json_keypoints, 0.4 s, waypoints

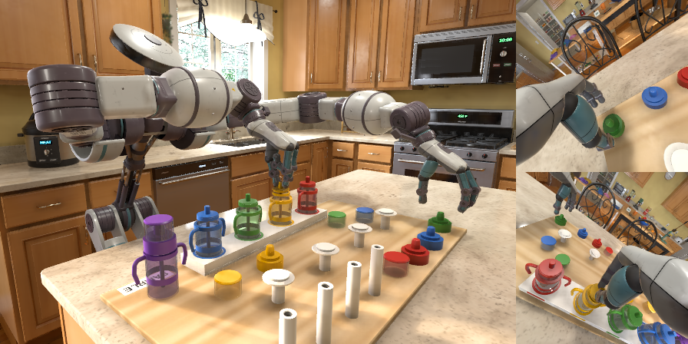R 656 52 155, 3 0 -100, 100 0 3, 0, tips 22 44 153, 24 70 155, 8 56 79. L 985 354 94, 0 0 -100, -100 0 0, 80, tips 21 -8 154, 34 -108 155, 9 -108 155. Base. Camera 1218 -667 373, -65 73 -21, 74 67 0
{"right": {"points": [652.2, 51.9, 275.3, 646.1, 51.9, 155.0, 666.1, 51.9, 155.7], "thumb": [22.1, 43.5, 152.9], "index": [24.4, 69.6, 155.0], "middle": [8.5, 55.7, 78.9]}, "left": {"points": [985.1, 354.8, 214.5, 934.8, 354.4, 94.6, 1034.6, 354.3, 94.3], "thumb": [21.0, -7.7, 153.6], "index": [34.1, -107.8, 154.8], "middle": [9.0, -107.8, 154.9]}, "base": [0.0, 0.0, 0.000]}

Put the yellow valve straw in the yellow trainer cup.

{"right": {"points": [652.1, 51.9, 268.9, 645.9, 51.9, 148.7, 666.4, 52.0, 149.3], "thumb": [25.3, 56.5, 148.8], "index": [26.4, 57.1, 150.2], "middle": [8.4, 54.9, 79.4]}, "left": {"points": [984.6, 354.9, 214.5, 934.1, 354.5, 94.7, 1034.3, 354.4, 94.3], "thumb": [21.0, -7.3, 153.6], "index": [34.1, -108.0, 154.8], "middle": [9.0, -108.0, 154.9]}, "base": [0.0, -0.1, 0.000]}
